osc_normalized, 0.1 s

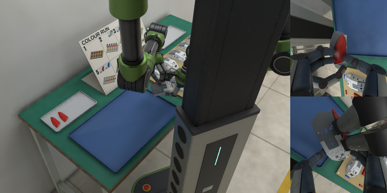R 266 -18 115, 50 34 -80, 86 -32 40, 54, tips 0 -36 145, 12 36 147, -12 35 147. L 281 15 137, -64 4 -77, 76 19 -62, 17, tips 0 18 129, 12 -16 130, -12 -16 130. Base. Camera -625 463 1050, 66 -27 -70, -38 -92 0

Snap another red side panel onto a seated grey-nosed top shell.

[0.000, 0.000, 0.000, 0.000, 0.000, 0.000, 0.37, 0.000, 0.000, 0.000, 0.000, 0.000, 0.000, 0.000, 0.000, 0.000, 0.000, 0.000, 0.000, 0.000, 0.000, 0.000, 0.71, 0.000, 0.014, 0.001, 0.000, -0.006, -0.003, 0.000, -0.010, 0.002, 0.000, 0.000, 0.000]
